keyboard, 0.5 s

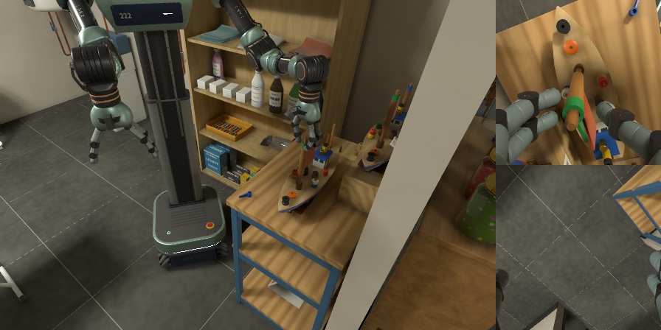R -318 435 598, 0 100 0, 97 0 23, 126, tips 0 -75 146, 12 74 147, -12 74 147. L 179 512 771, 2 100 -3, -51 4 86, 34, tips 0 25 146, 12 -24 147, -12 -26 146. Base. Camera 785, 0 62 79, 100 0 0

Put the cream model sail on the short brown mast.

L> r22 s1
